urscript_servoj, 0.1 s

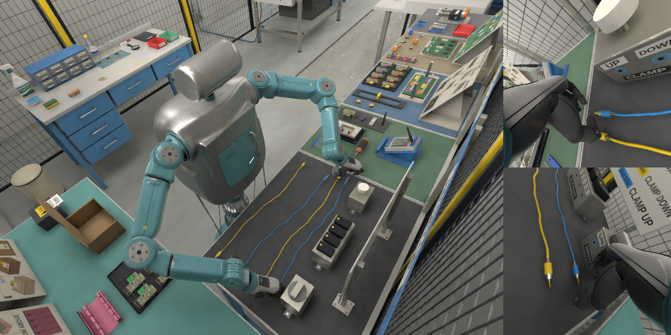R joints 47 61 -71 97 56 -35 -3, 474 -308 28, 9 -16 -98, 75 66 -4, 17, tips 17 24 106, 17 69 107, 6 43 74. L joints 67 51 -98 100 33 -82 103, 456 345 29, -14 11 -98, -75 -66 3, 18, tips 17 -24 106, 17 -70 107, 6 -43 74. Torso joints 410. Base. Camera 712 -499 1056, -49 46 -74, 77 62 -13
servoj([0.8179, 1.0626, -1.2447, 1.6893, 0.9807, -0.6090, -0.0519]) # right
rq_move(209) # right
set_thumb([0.017, 0.024, 0.106]) # right
set_index([0.017, 0.069, 0.107]) # right
set_middle([0.006, 0.043, 0.074]) # right
servoj([1.1699, 0.8861, -1.7054, 1.7416, 0.5732, -1.4254, 1.7944]) # left
rq_move(208) # left
set_thumb([0.017, -0.024, 0.106]) # left
set_index([0.017, -0.070, 0.107]) # left
set_middle([0.006, -0.043, 0.074]) # left
set_torso([0.410])
set_base([0.000, 0.000, 0.0000])

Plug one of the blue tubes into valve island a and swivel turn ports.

servoj([0.8180, 1.0609, -1.2447, 1.6866, 0.9813, -0.6091, -0.0518]) # right
rq_move(210) # right
set_index([0.017, 0.069, 0.108]) # right
servoj([1.0740, 0.8896, -1.5772, 1.7395, 0.5305, -1.4579, 1.7389]) # left
rq_move(209) # left
set_middle([0.006, -0.043, 0.075]) # left
